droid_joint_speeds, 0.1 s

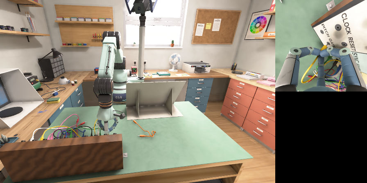R joints 6 49 76 0 48 54, 606 -67 900, 3 -1 -100, 50 -87 3, 2, tips 0 -10 133, 5 3 130, -10 5 133. Torso joints 307. Base. Camera 1140 12 1339, -92 13 -38, 13 99 1

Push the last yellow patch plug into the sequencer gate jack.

[0.01, -0.14, 0.20, 0.00, -0.06, -0.01, 1.00, 0.000, 0.000, 0.000, 0.000, 0.000, 0.000, 0.000, 0.000, 0.000, 0.001, 0.000, 0.000, 0.00]
